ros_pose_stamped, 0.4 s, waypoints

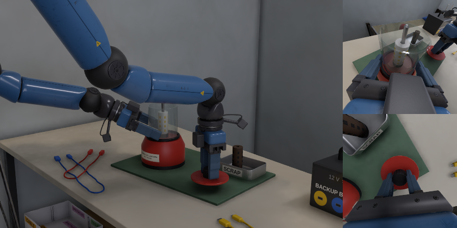R 580 -233 58, 1 1 -100, -29 -96 -1, 36. L 587 16 117, 71 -57 -42, -63 -77 -1, 94. Base. Camera -302 -1194 570, 59 76 -26, 79 -62 0
right_pose: {position: {x: 0.5803, y: -0.2329, z: 0.0581}, orientation: {x: -0.989, y: 0.148, z: -0.007, w: 0.004}}
right_gripper: {position: 0.0362}
left_pose: {position: {x: 0.5868, y: 0.0157, z: 0.1169}, orientation: {x: 0.792, y: -0.286, z: 0.511, w: 0.175}}
left_gripper: {position: 0.0940}
base: {forward: 0.0000, left: 0.0000, turn_left: 0.000}

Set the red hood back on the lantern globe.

right_pose: {position: {x: 0.5906, y: -0.1489, z: 0.1752}, orientation: {x: -0.998, y: 0.037, z: -0.051, w: 0.012}}
right_gripper: {position: 0.0000}
left_pose: {position: {x: 0.5886, y: 0.0166, z: 0.1097}, orientation: {x: 0.797, y: -0.282, z: 0.504, w: 0.177}}
base: {forward: 0.0000, left: 0.0001, turn_left: 0.000}
